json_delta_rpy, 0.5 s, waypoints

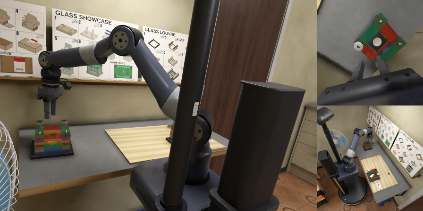R 519 383 137, 0 0 -100, -82 57 0, 38. Base. Camera -428 488 463, 80 -54 -26, -52 -84 14

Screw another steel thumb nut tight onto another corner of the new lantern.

{"arm": {"position": {"x": 6.4, "y": -188.7, "z": -4.1}, "rotation": {"roll": -0.5, "pitch": 0.0, "yaw": 18.9}, "grip": 0.39}, "base": {"forward": 0.1, "left": 0.0, "turn_left": 0.0}}
